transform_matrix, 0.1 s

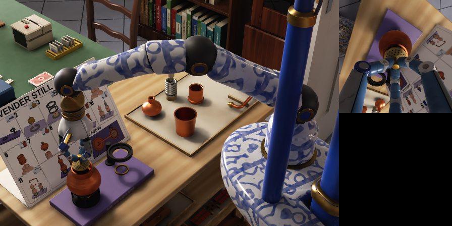R 291 548 190, 0 0 -100, 93 36 0, 7, tips 0 -11 145, 10 6 145, -10 5 145. Base. Camera -781 841 1221, 68 -37 -63, -48 -88 0
matrix: -0.357 0.934 0.000 0.291 0.934 0.357 0.003 0.548 0.002 0.001 -1.000 0.190; gripper: 0.007; thumb: 0.000 -0.011 0.145; index: 0.010 0.006 0.145; middle: -0.010 0.005 0.145
base: 0.000 0.000 0.000

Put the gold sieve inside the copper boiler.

matrix: -0.365 0.931 0.000 0.292 0.931 0.365 0.002 0.548 0.002 0.001 -1.000 0.190; gripper: 0.000; thumb: 0.000 0.000 0.139; index: -0.006 -0.004 0.134; middle: 0.006 -0.004 0.135
